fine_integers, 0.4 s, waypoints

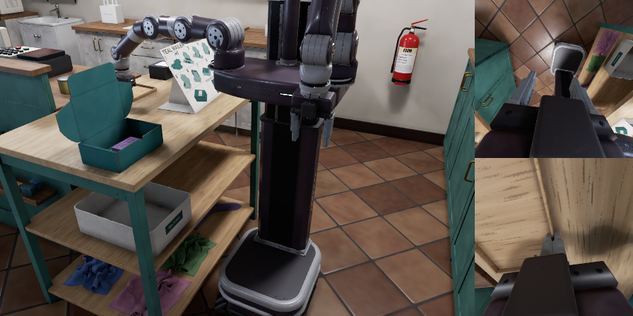R -19 -757 20, 0 -4 -100, 1 100 -4, 4. L 360 208 201, -11 0 -99, 0 -100 0, 70. Base. Camera 1185 407 602, -78 -39 -49, -44 90 0
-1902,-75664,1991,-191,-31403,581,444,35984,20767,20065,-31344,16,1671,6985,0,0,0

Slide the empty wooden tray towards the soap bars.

-1867,-75774,2076,-187,-31356,683,2398,35989,20781,20060,-31345,16,1684,6985,-7,-4,0
